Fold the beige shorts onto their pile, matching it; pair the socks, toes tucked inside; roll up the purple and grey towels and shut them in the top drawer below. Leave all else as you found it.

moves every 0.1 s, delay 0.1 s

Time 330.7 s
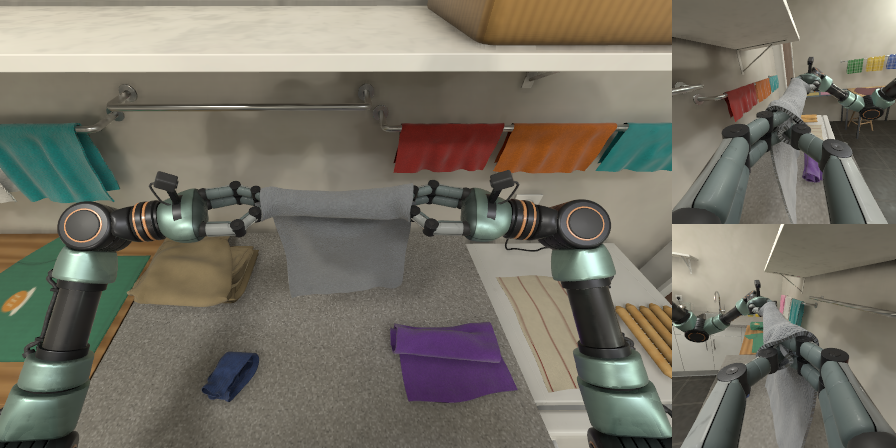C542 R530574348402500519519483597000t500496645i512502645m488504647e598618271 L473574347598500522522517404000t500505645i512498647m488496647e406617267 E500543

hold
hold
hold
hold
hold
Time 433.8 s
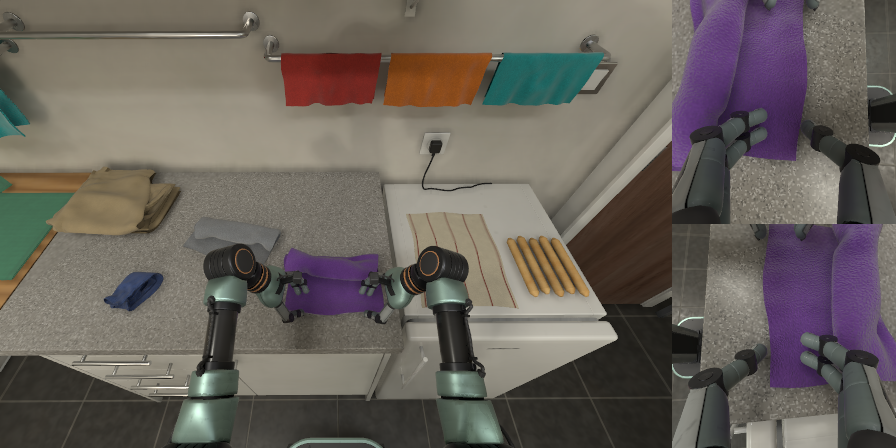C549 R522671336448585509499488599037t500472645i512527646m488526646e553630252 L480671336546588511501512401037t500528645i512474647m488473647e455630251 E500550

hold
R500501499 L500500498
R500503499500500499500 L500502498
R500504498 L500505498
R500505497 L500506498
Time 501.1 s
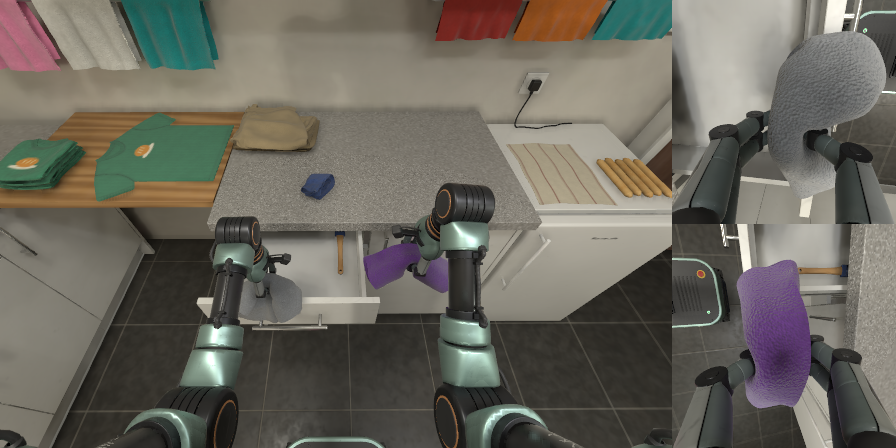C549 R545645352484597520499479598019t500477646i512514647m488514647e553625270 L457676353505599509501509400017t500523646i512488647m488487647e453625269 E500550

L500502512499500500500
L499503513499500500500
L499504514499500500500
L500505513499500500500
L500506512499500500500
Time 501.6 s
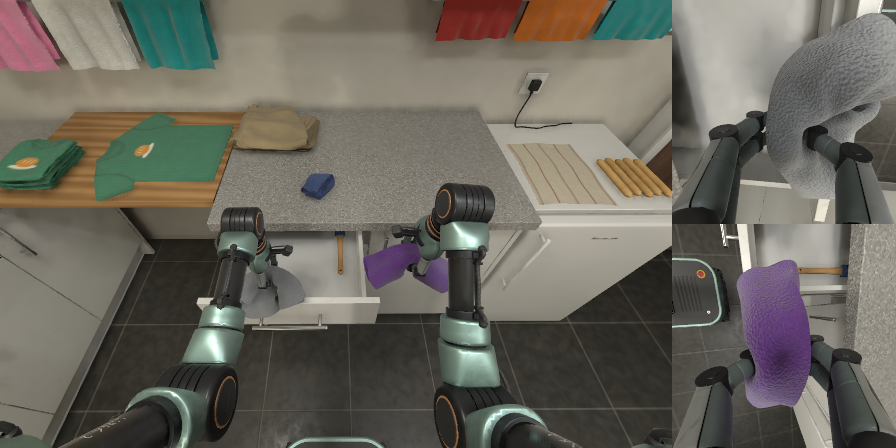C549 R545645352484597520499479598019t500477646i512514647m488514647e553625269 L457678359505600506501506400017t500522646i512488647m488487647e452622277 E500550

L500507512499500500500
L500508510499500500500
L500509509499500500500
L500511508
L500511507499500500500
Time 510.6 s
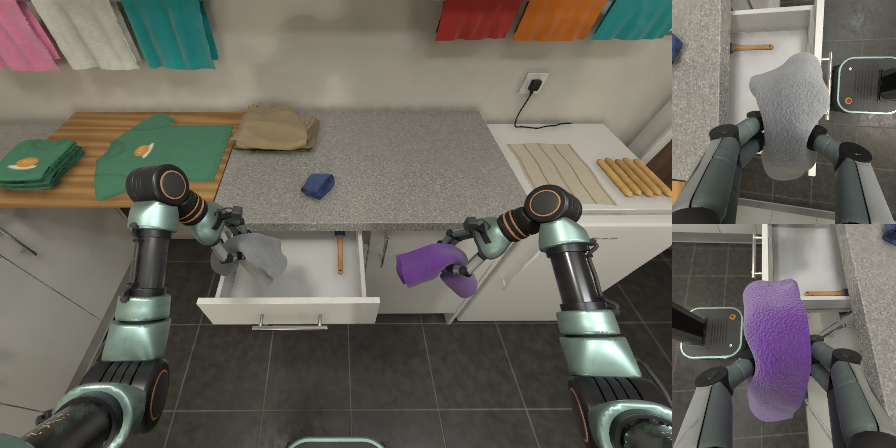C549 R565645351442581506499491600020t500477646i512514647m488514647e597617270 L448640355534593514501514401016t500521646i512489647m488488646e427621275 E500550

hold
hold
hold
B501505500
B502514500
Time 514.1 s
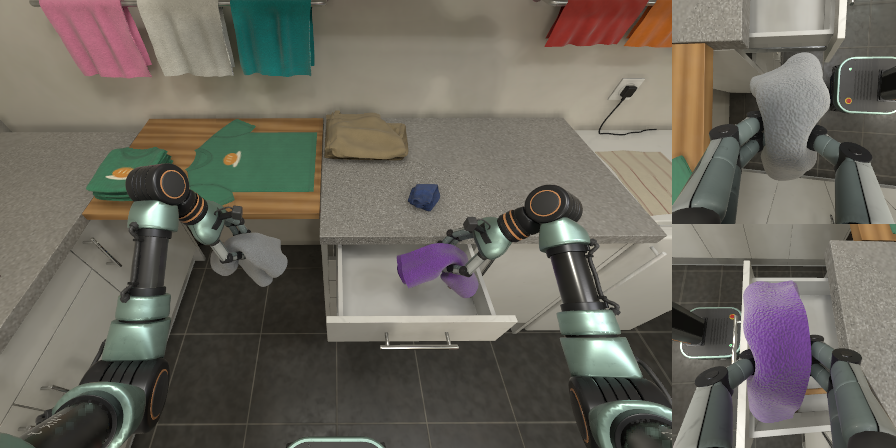C549 R565645351442581507499491600020t500477646i512514647m488514647e598617270 L448640355534593514501514401016t500521646i512489647m488488646e427621276 E500550

hold
hold
hold
hold
hold
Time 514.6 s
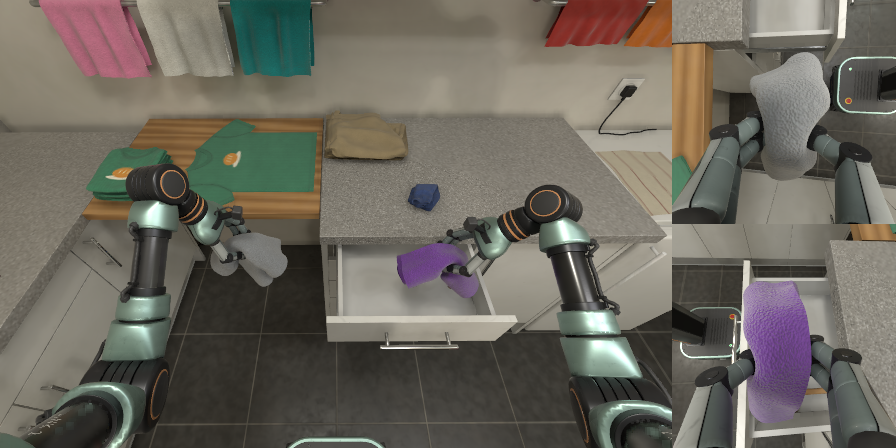C549 R565645351442581507499491600020t500477646i512514647m488514647e598617270 L448640355534593514501514401016t500521646i512489647m488488646e427621276 E500550

hold
hold
hold
hold
hold
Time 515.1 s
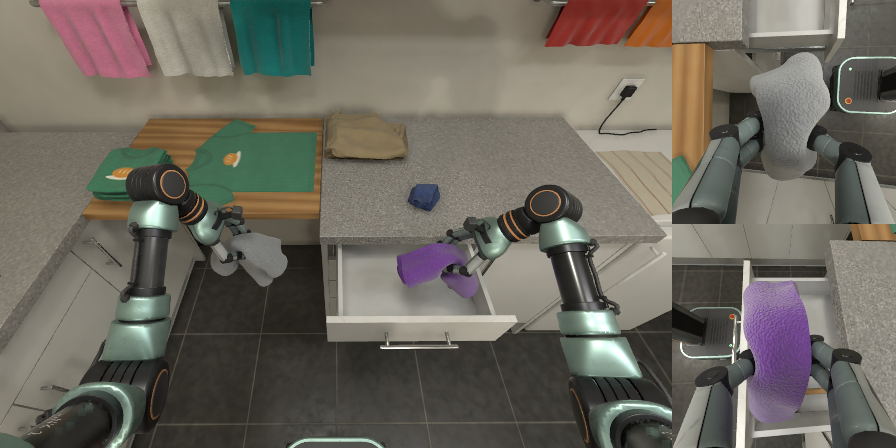C549 R565645351442581507499491600020t500477646i512514647m488514647e598617270 L448640355534593514501514401016t500521646i512489647m488488646e427621276 E500550

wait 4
R500503499
R500509499
R499514499
R498517499
R498519499
R498520500
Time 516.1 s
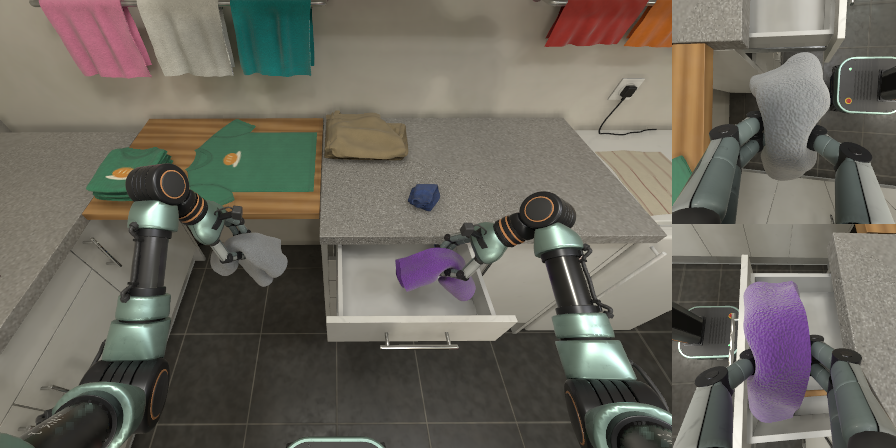C549 R564653352442581507499491600020t500477646i512514647m488514647e595619269 L448640355534593514501514401016t500521646i512489647m488488646e427621276 E500550

R499520500
R498519500
R498519499
R498519499
R498519499
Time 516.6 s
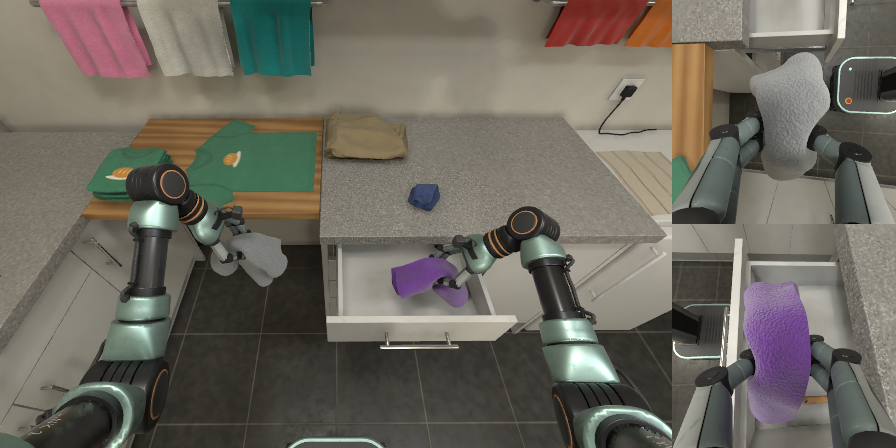C549 R564663352442581506499491600020t500477646i512514647m488514647e592620268 L448640355534593514501514401016t500521646i512489647m488488646e427621276 E500550

R497518499500500499500
R496519499
R496519499
R496519499
R495518499
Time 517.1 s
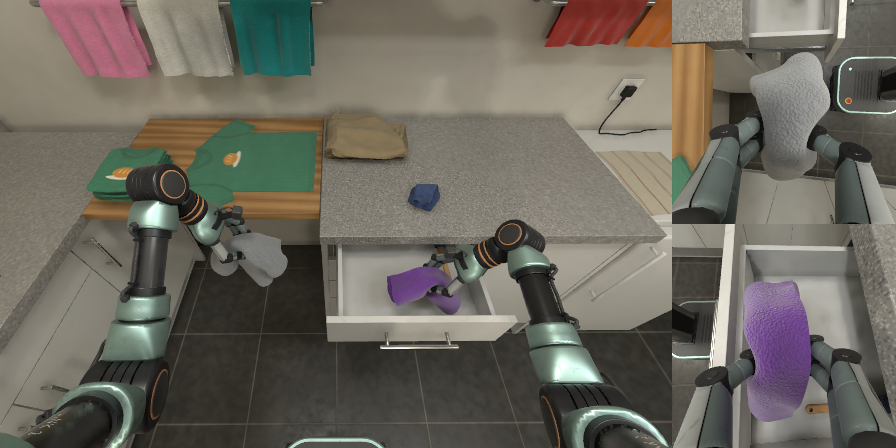C549 R562673352443582506499492600020t500477646i512514647m488514647e588622269 L448640355534593514501514401016t500521646i512489647m488488646e427621276 E500550

R494517499
R492517499
R491516499
R489515499
R486513499501500499500
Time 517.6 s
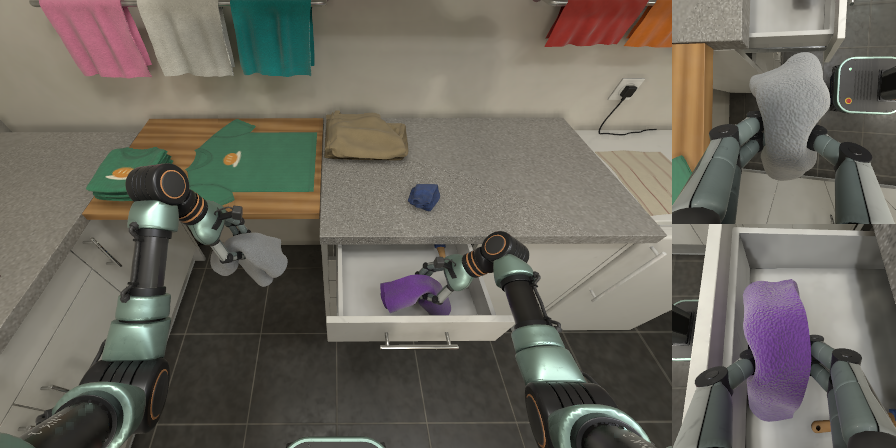C549 R558683352443582506499492600020t500477646i512514647m488514647e583623270 L448640355534593514501514401016t500521646i512489647m488488646e427621276 E500550

R485512499
R483511498500500499500
R483510499
R482509500500500499500
R483510499500501498500
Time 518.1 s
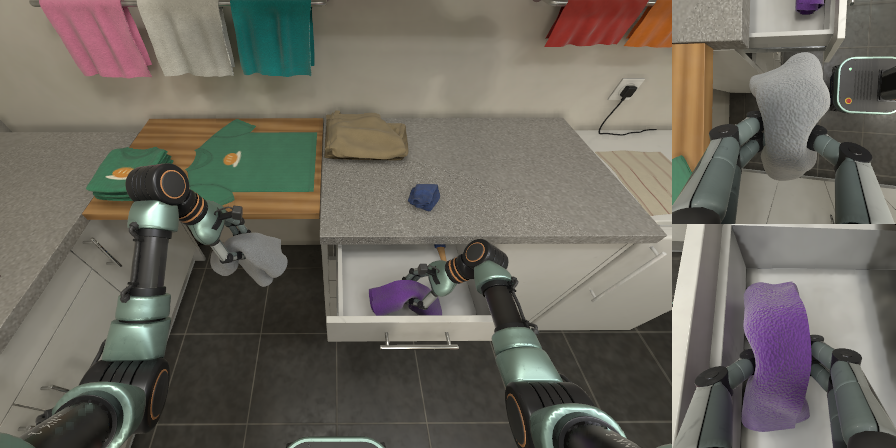C549 R550689352444583506499491600020t500477646i512514647m488514647e576625270 L448640355534593514501514401016t500521646i512489647m488488646e427621276 E500550

R483510499500501497500
R483510498500500497500
R482508499501500497500
R482508499500500497500
R486506499500501497500
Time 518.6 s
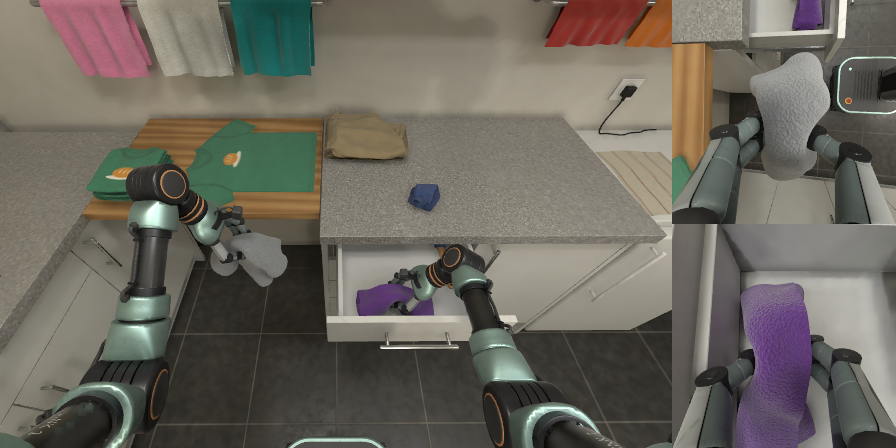C549 R541695352448585507499491600020t500477646i512514647m488514647e568626270 L448640355534593514501514401016t500521646i512489647m488488646e427621276 E500550

R491503499
R495501499500500499500
R499500499
hold
hold
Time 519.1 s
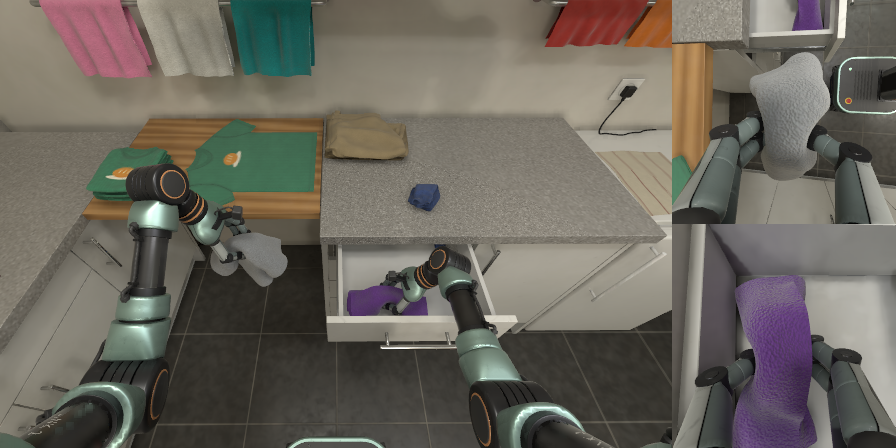C549 R538697352450587507499491600020t500477646i512514647m488514647e566626270 L448640355534593514501514401016t500521646i512489647m488488646e427621276 E500550

hold
hold
R501499500
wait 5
R500500499500500498500
R500501499499500496500
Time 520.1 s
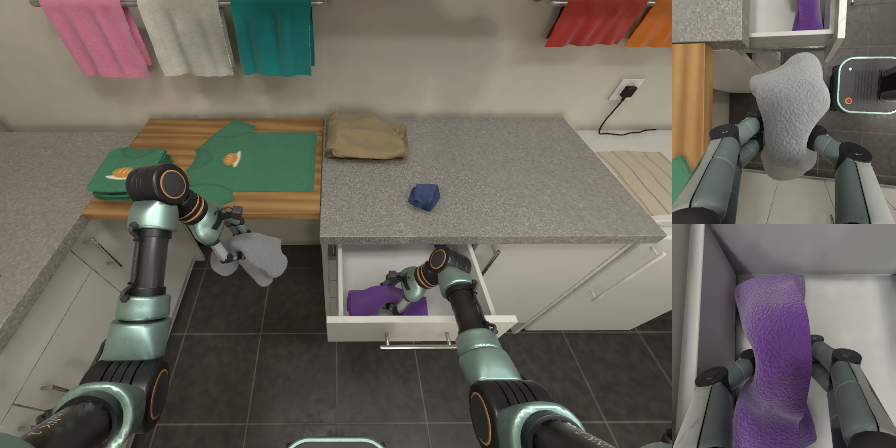C549 R538697352451587507499491600020t500477646i512514647m488514647e566626271 L448640355534593514501514401016t500521646i512489647m488488646e427621276 E500550

R499503499499501494500
R500504500499501492500
R499504499498500491500
R500503500498500491500
R500503499498501491500
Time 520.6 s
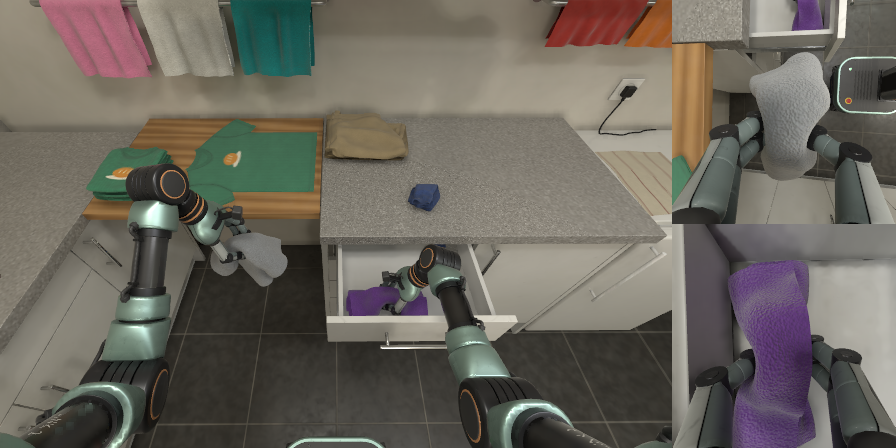C549 R538700352464593505499494600020t500477646i512514647m488514647e561625272 L448640355534593514501514401016t500521646i512489647m488488646e427621276 E500550

R500503499499501491500
R500503499499500491500
R500503500499500491500
R500502500498501491500
R500502499498501491500
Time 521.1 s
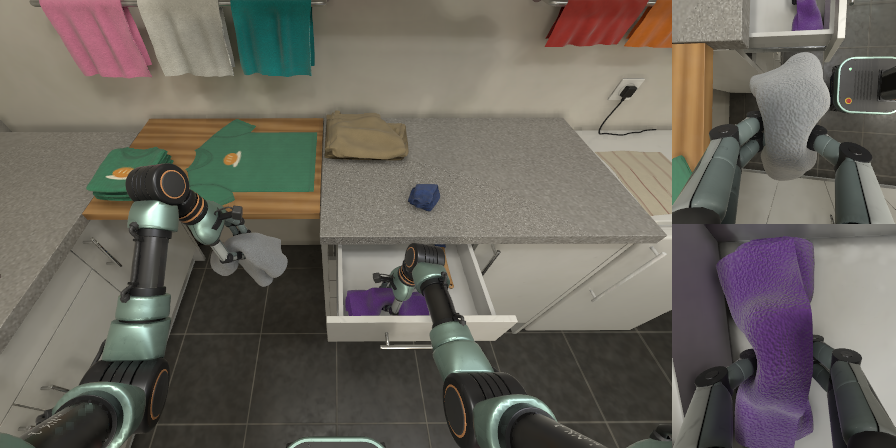C549 R538701352479598503499497600019t500477646i512513647m488514647e555624273 L448640355534593514501514401016t500521646i512489647m488488646e427621276 E500550

R501502498499500493500
R501502499500500495500
hold
R500500499500500499500
R500499499
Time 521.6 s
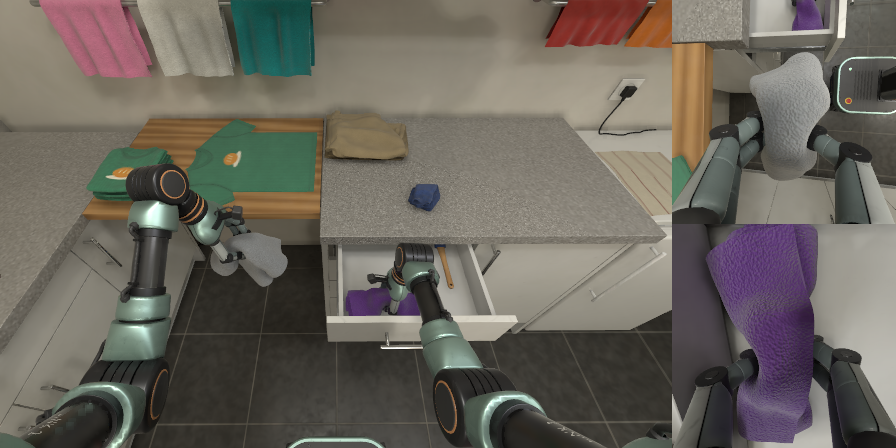C549 R539703352487599502499498600019t500477646i512513647m488514647e553623274 L448640355534593514501514401016t500521646i512489647m488488646e428621276 E500550

hold
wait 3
Rt500494500i500509501m500508501
R501500500t500480501i500526502m500526501
Rt500471500i500536500m500535500
R500499500499500500500t500476499i500531499m500533498
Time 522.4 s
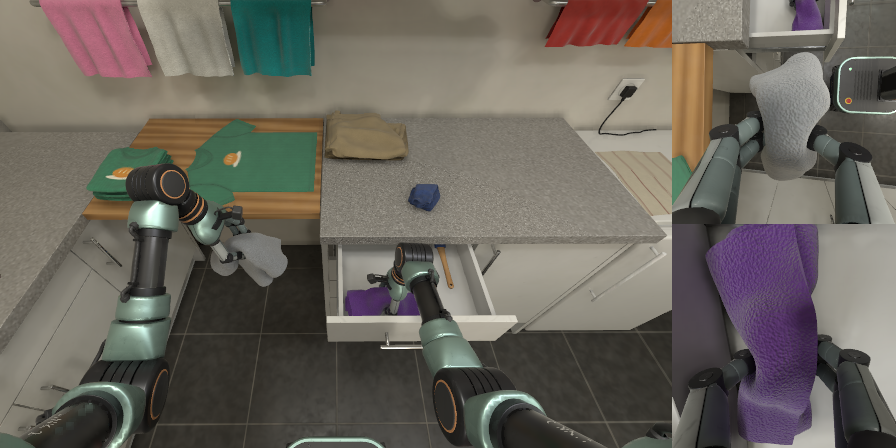C549 R539703352487599502499498600057t500460647i512535649m488534648e553623275 L448640355534593514501514401016t500521646i512489647m488488646e427621276 E500550

Rm500527496
R500499499t500493498m500510498
Rt500495499i500503499m500501500
Rt500495499
R501498498
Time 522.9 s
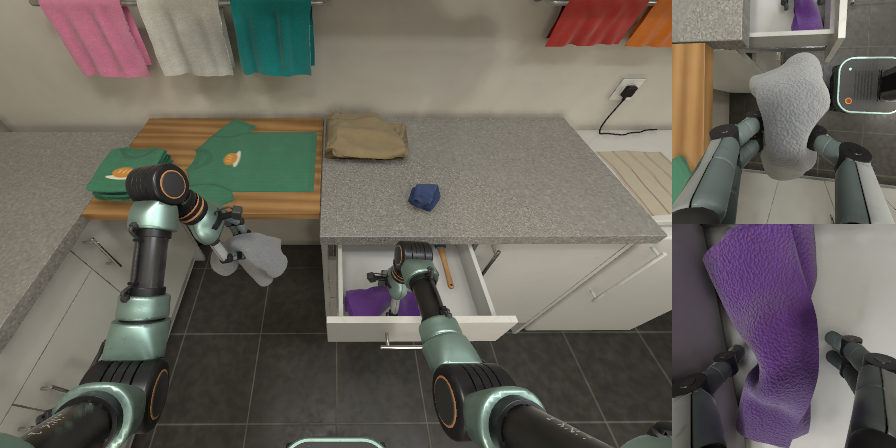C549 R539703353487599501499499600090t500447646i512553647m488554646e553623275 L448640355534593514501514401016t500521646i512489647m488488646e427621275 E500550

hold
R500499498
R500499498
hold
R500499499
Rt500499500
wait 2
R501499500t500501500
R501499500499500500500
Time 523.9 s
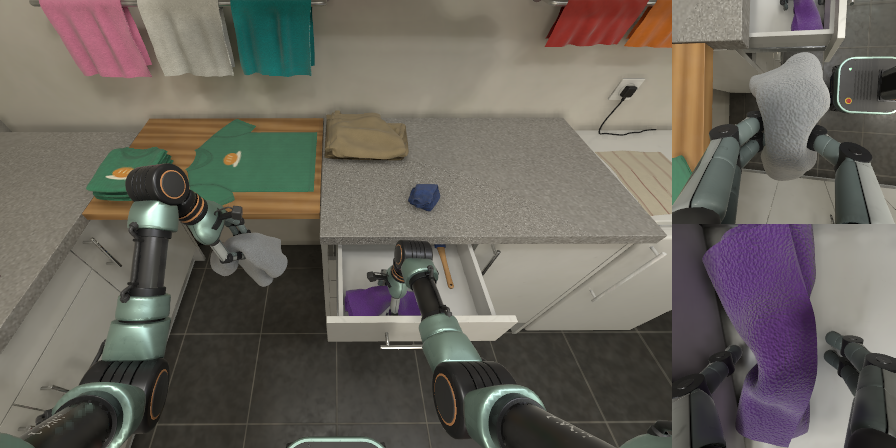C549 R539702353487599501499499600092t500444645i512553647m488553647e553622276 L448640355534593514501514401016t500521646i512489647m488488646e427621276 E500550

R500498500t500502500
R500498500
hold
hold
R501499500
hold
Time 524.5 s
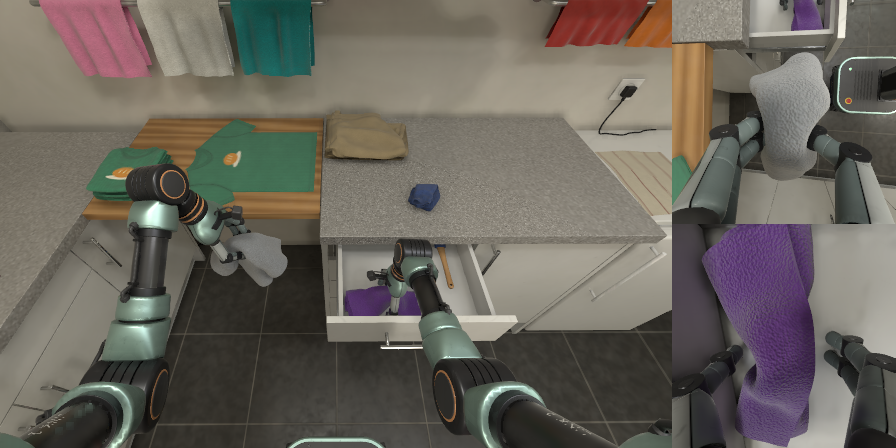C549 R539702354487599500499500600091t500446645i512553647m488553647e553622277 L448640355534593514501514401016t500521646i512489647m488488646e427621276 E500550

hold
R500499499
hold
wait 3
R501492499
R501484498
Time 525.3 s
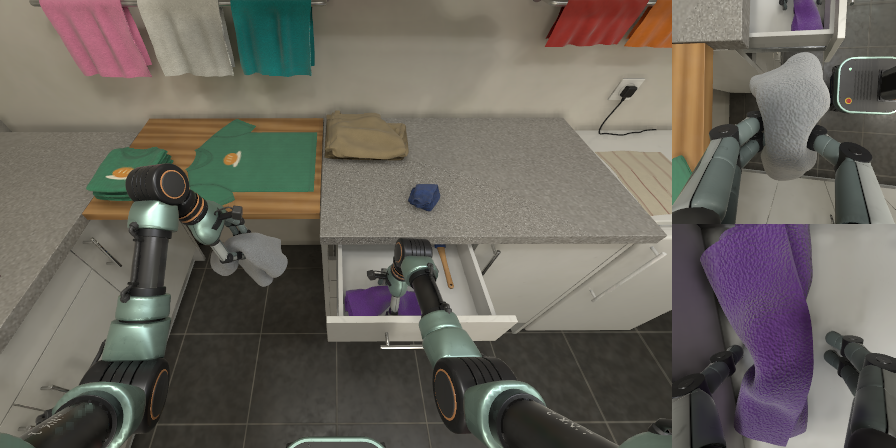C549 R539702354487599500499500600091t500446645i512553647m488553647e553622277 L448640355534593514501514401016t500521646i512489647m488488646e427621276 E500550

R502475498
R502471498
R503468499501500501500
R504469498501500501500
R505469498501500501500
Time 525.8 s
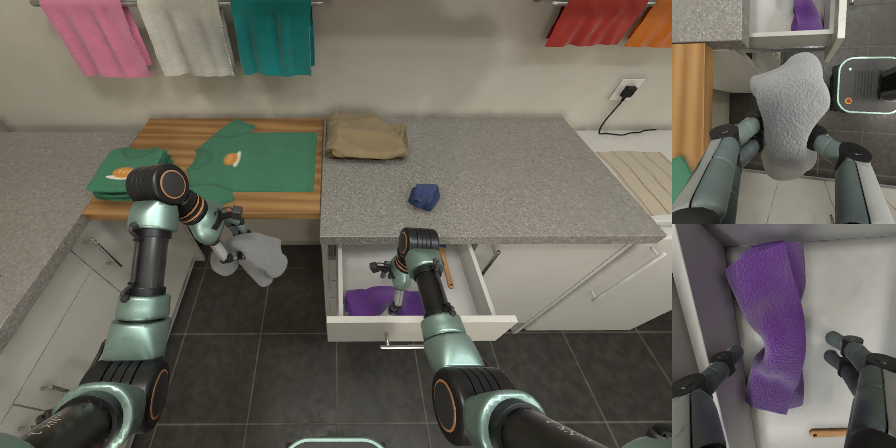C549 R540689354486599501499499600091t500446645i512553647m488553647e553624273 L448640355534593514501514401016t500521646i512489647m488488646e428621276 E500550

R506469498502500501500
R506469498502500501500
R507469497502500501500
R507468497502500502500
R508469496502500503500
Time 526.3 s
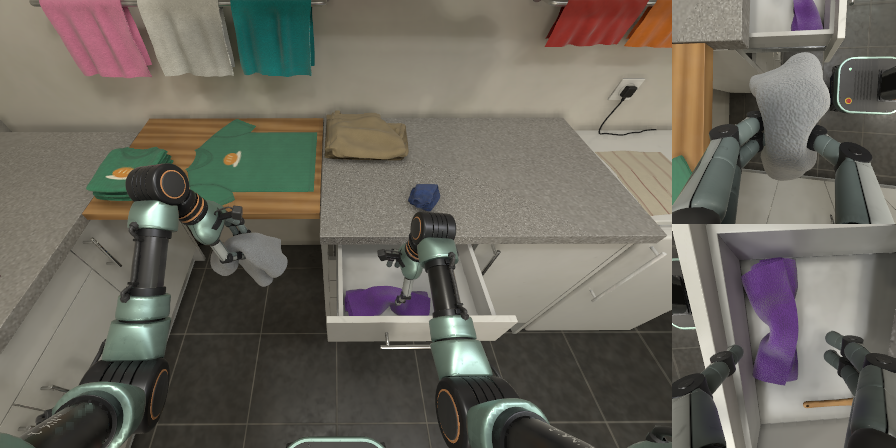C549 R543673353484599505499495600091t500446645i512553647m488553647e555625271 L448640355534593514501514401016t500521646i512489647m488488646e427621276 E500550

R509470496502499503500
R510471495502499502500
R508476495502500502500
R505484496
R503492498500500501500
